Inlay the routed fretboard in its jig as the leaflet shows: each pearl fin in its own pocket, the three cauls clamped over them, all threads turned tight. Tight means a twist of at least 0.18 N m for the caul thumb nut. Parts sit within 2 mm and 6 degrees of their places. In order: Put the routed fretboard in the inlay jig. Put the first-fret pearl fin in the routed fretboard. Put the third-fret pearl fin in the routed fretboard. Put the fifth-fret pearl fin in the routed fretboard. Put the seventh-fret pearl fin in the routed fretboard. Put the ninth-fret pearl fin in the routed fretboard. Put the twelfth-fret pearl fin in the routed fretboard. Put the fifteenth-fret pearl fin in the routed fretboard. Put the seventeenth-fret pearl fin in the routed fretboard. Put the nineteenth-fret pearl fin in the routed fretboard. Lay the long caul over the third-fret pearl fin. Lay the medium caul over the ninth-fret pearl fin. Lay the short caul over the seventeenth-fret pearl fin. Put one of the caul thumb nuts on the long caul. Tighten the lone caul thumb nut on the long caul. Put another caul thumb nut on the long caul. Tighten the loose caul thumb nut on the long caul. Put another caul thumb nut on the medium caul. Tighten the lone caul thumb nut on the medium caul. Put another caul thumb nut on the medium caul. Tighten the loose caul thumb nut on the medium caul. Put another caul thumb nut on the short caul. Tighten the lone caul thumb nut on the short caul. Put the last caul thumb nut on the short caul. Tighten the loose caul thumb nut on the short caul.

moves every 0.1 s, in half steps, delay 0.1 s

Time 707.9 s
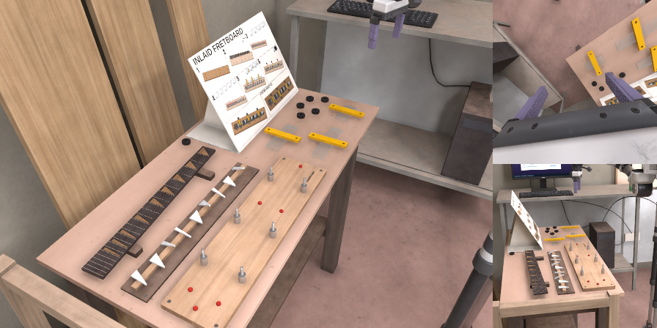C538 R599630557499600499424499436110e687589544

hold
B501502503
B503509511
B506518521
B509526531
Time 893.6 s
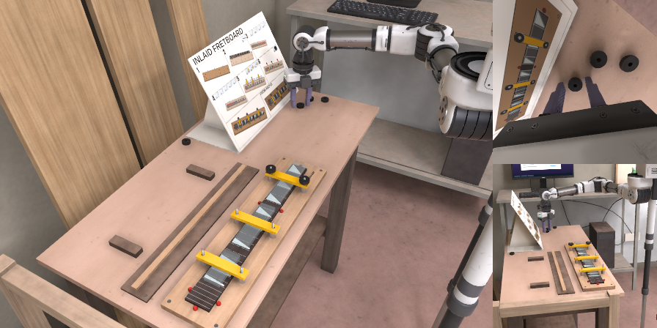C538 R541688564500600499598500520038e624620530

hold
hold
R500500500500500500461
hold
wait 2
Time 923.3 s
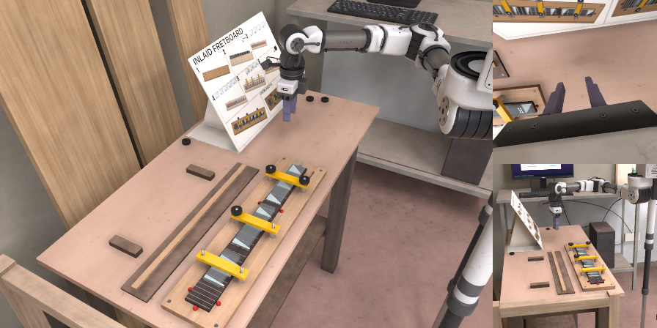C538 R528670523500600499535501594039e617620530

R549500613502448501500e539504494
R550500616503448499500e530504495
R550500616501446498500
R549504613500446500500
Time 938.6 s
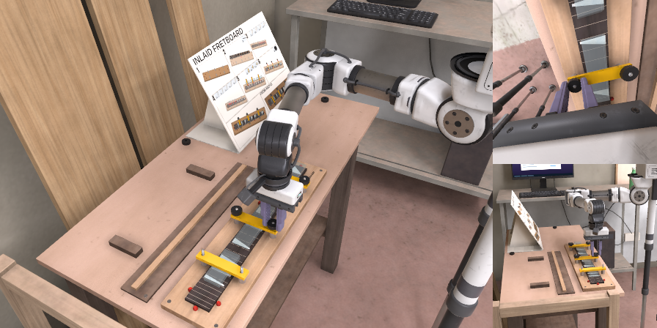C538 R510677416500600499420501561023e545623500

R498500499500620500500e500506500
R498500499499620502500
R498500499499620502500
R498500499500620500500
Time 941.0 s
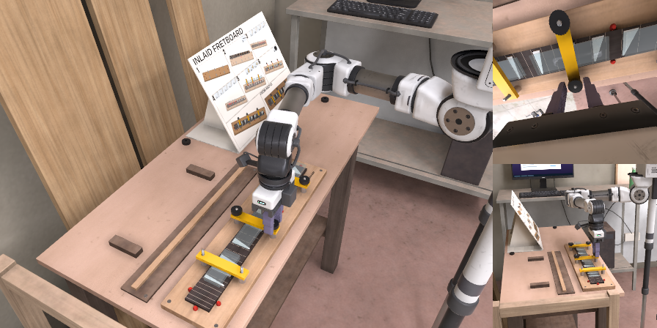C538 R509677416500600499539501592032e545624500

R500498500500380500500
R500498500500380500500
R499498502500380500500
R500502500500380500500
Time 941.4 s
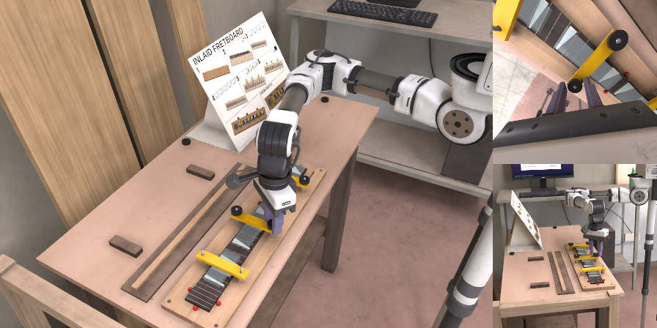C538 R509677416500600499452501588032e545623500

R500502500500380500500e499504497
R500500500500380500500
R500500500500380500500
R500500500500380500500
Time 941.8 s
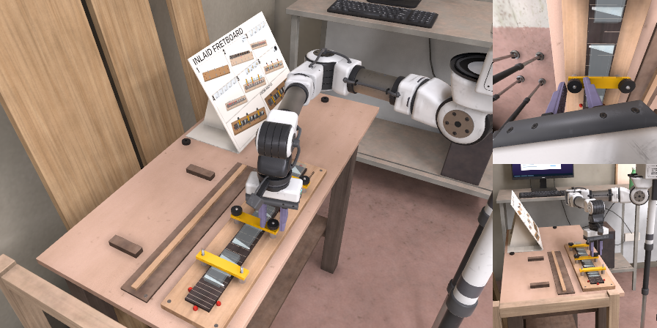C538 R509677416500600499401500517032e545623500

R500500500500380500500
R500500500500380500500e499502497
R500500500500380500500
R500500500500380500500
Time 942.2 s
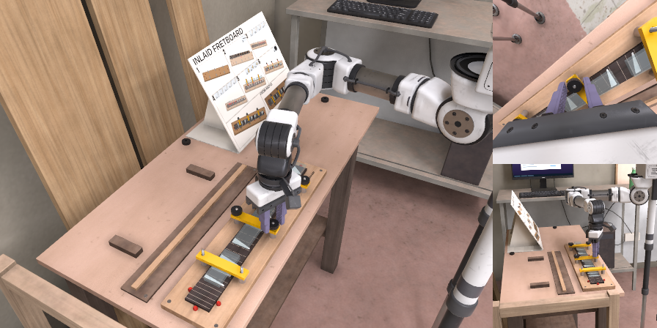C538 R509677416500600499425500434032e545622500

R500500500502380501500
R500500500500380500500e500504500
R500500500500388500500
R500500500500430500500
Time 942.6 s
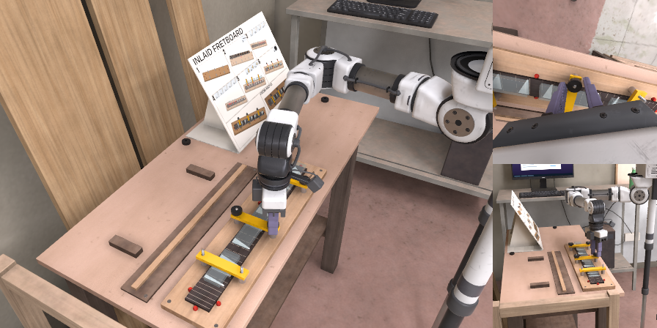C538 R510677416500600499505499400032e545622500

R500500500500474500500
hold
hold
R500500500500504500482
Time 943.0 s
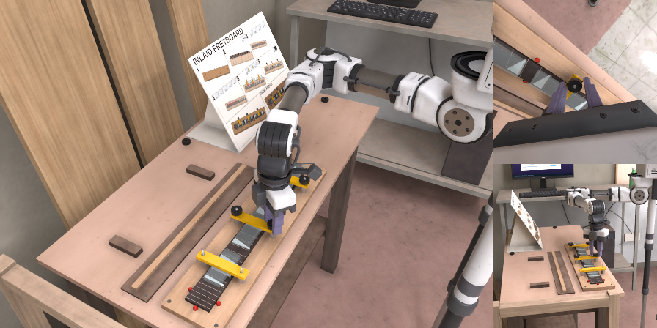C538 R509677416500600499536499407032e545622500

R500500500500510500500
R500500500500526500500
R500500500500544500500
R500500500500576500500
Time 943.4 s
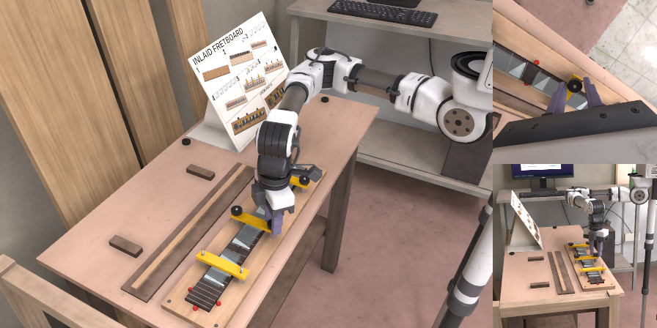C538 R509677416500600499527499404032e545622500

R500500500500604500500
R500500500500618500500e500506500
R500500500500620500500
R500500500500620500500
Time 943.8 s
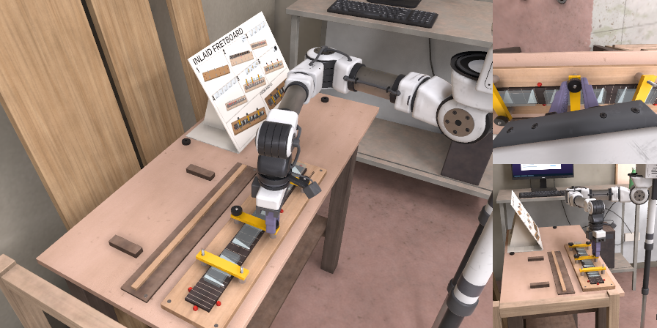C538 R509677416500600499459499409024e545622500

R500500500500620500500
R498500499500620500500e501506503
R498500499500620500500
R498500499500620500500
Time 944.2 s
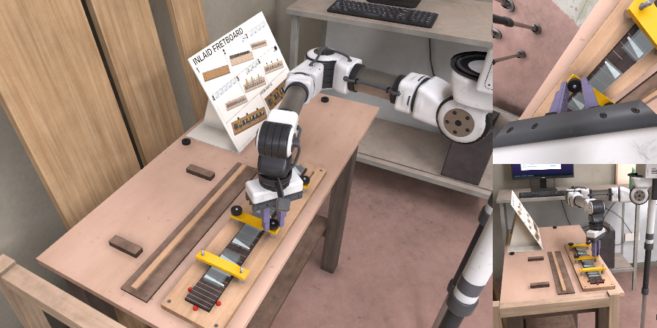C538 R510677416500600499403500475024e545623500

R498500499500620500500
R498500499499622502500e499506497
R498500499499622502500
R498500499499620502500
